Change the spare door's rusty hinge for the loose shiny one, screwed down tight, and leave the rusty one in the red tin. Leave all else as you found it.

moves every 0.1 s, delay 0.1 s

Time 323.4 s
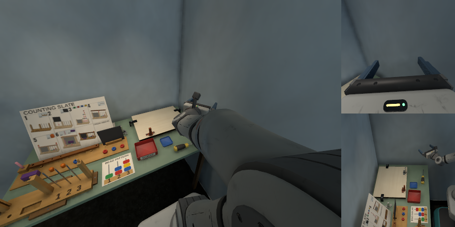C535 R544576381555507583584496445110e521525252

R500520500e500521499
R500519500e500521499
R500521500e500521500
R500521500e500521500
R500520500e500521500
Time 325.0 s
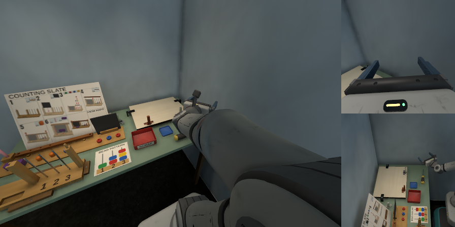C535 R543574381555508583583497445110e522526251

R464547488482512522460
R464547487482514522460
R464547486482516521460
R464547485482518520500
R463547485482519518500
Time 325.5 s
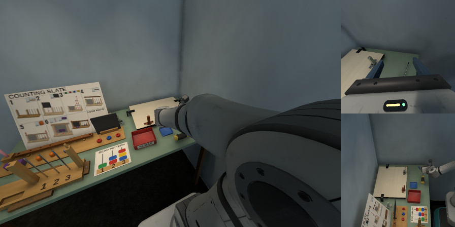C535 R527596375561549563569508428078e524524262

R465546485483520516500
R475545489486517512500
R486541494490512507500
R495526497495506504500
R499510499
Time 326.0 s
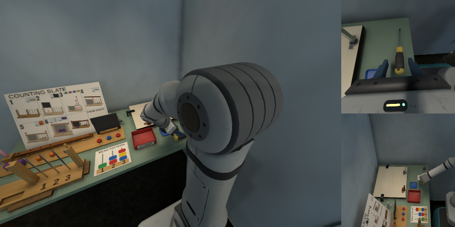C535 R512621369559576527541500409056e513523285

hold
hold
hold
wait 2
R499500501
hold
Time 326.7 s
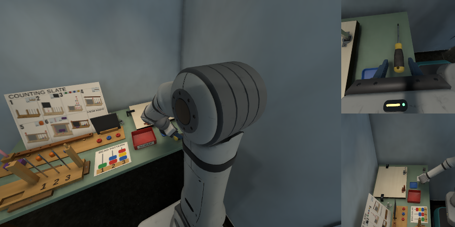C535 R512622369558577526541500409056e513523286

hold
hold
R505505501500502500500
R509511502500504499500
R509513502500504499500
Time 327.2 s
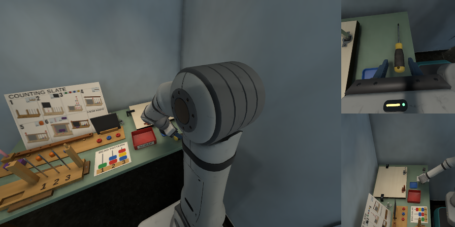C535 R512623369559577526540500408056e512523287

R507512502
R507512502
R506511502
R503507501
hold
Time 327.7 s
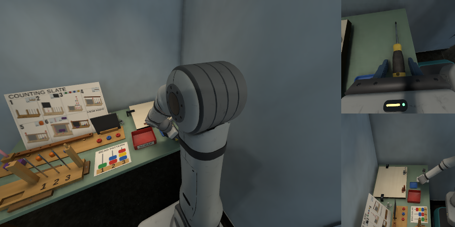C535 R516629370560576524537500407056e511524291

hold
hold
R501500500500500500460
R501500500500500500460
R500500500500500500460
R500499500500500500460
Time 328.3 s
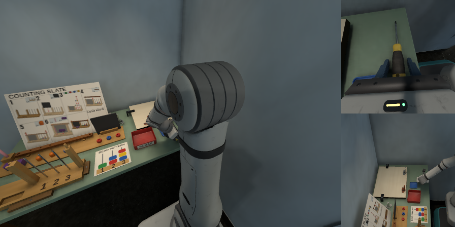C535 R517630370560576524537500407041e510524292

R500499500500500500460
R500500500
hold
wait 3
R499481500512511504500
R498464500524522508500
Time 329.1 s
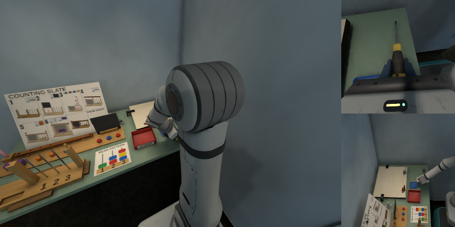C535 R517630370560576524537500407033e510524292

R497464498530527510500
R496476498530527509500
R495482497530527510500
R495484496530527512500
R495484496530526513500
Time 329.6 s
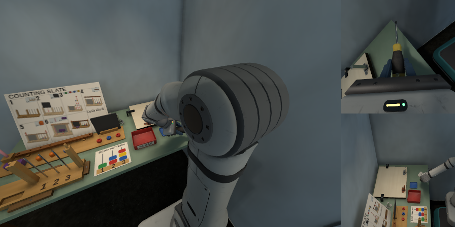C535 R515615369561572534491549413033e516523280

R495484496530525513500
R495483496530525514500
R495483496531525515500
R494483496531524515500
R494483496530523516500
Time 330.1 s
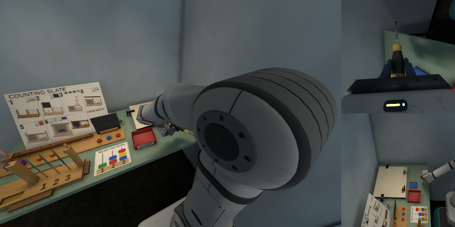C535 R512607367562565544444576466033e519523273

R495483496531522517500
R495483496531522518500
R495483496531521518500
R495483496530521519500
R494483496531520520500
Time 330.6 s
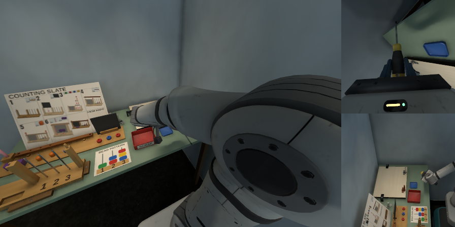C535 R509597365563556554422550538033e525523267

R495484496530519520500
R495491497525515517500
R496499496519511513500
R493507493510507508500
R489512489501503506500
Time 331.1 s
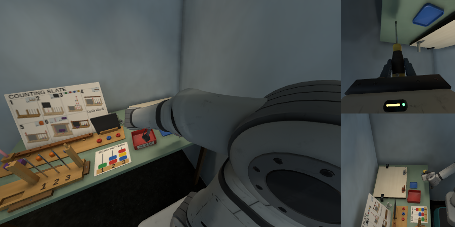C535 R506593363563549560430502571033e527523267

R485514486492500509500
R482516482486500514500
R482520481482500517500
R483519484483500516500
R489511490489500511500
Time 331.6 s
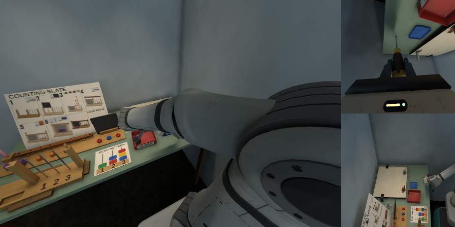C535 R498600355552570550431500572031e529524265

hold
R498503498
R499503499497499503500
hold
hold
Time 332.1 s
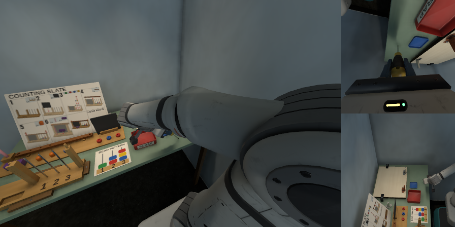C535 R496601353548575546431500572032e529524265

R498504498
R496506496498500502500
R495508495
R495504497498501503500
R493485507498504507500
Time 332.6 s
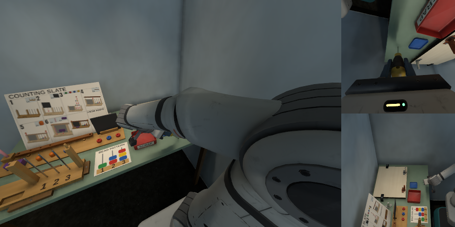C535 R494602352548575546431500572032e529524265

R490465519500510511500
R480458529502518516500
R468461534503524520500
R462464537503528521500
R462464537503529521500
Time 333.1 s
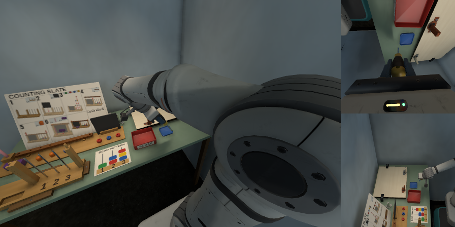C535 R486587362539585536452485587031e522523270

R462464537502530520500
R461463536500530519500
R461464536499531518500
R463466535498532516500
R467477531497531514500
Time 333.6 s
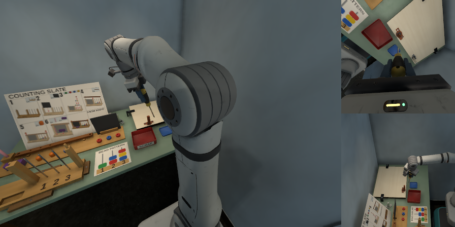C535 R464566383520596519519477596031e502527299

R472491525496529513500
R481511516495526511500
R488528508495524509500
R494543503495523508500
R497547499495520507500
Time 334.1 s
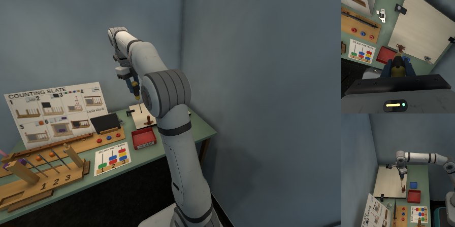C535 R453568393506600505562492578031e496532312

R500531499497512504500
R500511499
hold
R500499499500500500500
hold
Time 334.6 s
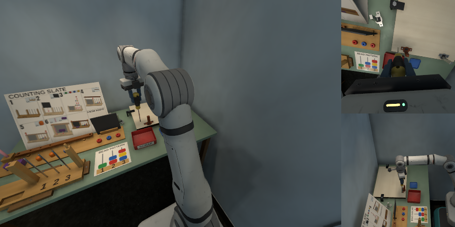C535 R453581393500600500576500564031e498531312

R502500501
R504501502
R505502502
R505501501
R505501501
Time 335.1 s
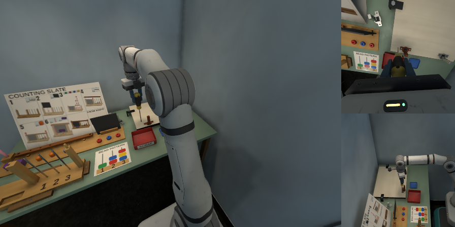C535 R454582393500600500576500564031e498531312

R506502502499501499500
R506502502
R505502502
R505501501
R505501502
